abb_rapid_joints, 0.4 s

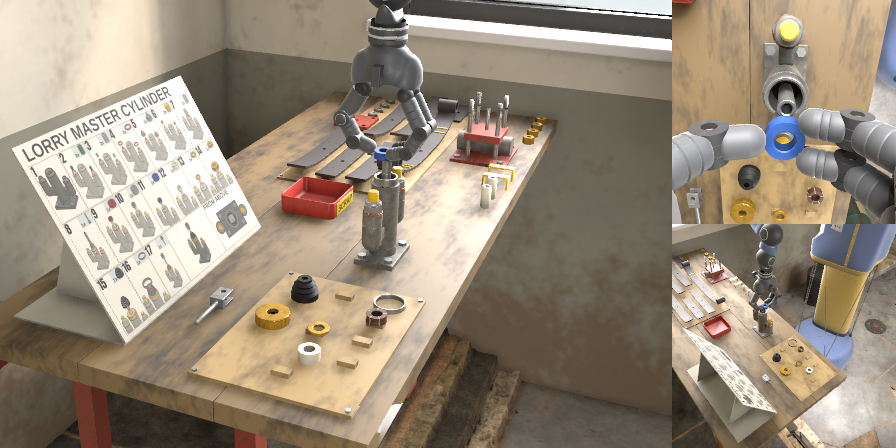R joints 116 32 -118 109 -71 16 6, 730 -151 182, -1 -1 -100, -93 36 0, 21, tips 0 -24 158, 15 19 160, -15 20 160. Torso joints 684. Base. Camera 775 1106 629, 2 -91 -41, -100 -3 2
MoveAbsJ [116.3,31.7,-117.8,109.2,-71.1,16.5,5.9], vmax, fine, tool0;
g_MoveTo 21.2;
Set_thumb [0.0,-24.2,158.4];
Set_index [15.2,19.0,160.1];
Set_middle [-15.2,19.9,160.3];
Set_torso [684.3];
Set_base [0.0,0.0,0.0];

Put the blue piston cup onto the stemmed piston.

MoveAbsJ [116.5,32.3,-118.0,109.7,-71.5,16.2,5.8], vmax, fine, tool0;
g_MoveTo 18.4;
Set_thumb [0.0,-22.6,157.8];
Set_index [15.2,18.2,159.4];
Set_middle [-15.2,19.2,159.2];
